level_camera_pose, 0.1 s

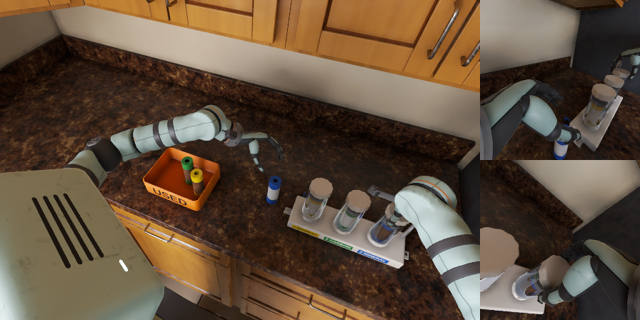R 388 603 338, -2 100 0, 73 1 68, 63, tips 13 1 104, 17 77 105, 3 77 105. L 90 591 487, 50 65 -58, -75 0 -66, 56, tips 13 -5 105, 18 -74 105, 4 -73 105. Base. Camera 777, 1 77 64, 100 -1 0
R597651334498600500573501568063t500500500i500500500m500500500 L522648372550565442425500434056t500500500i500500500m500500500 B500500500

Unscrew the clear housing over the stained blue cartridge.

R598651335499600501597500523063t500499500 L522648372550565443425500434056
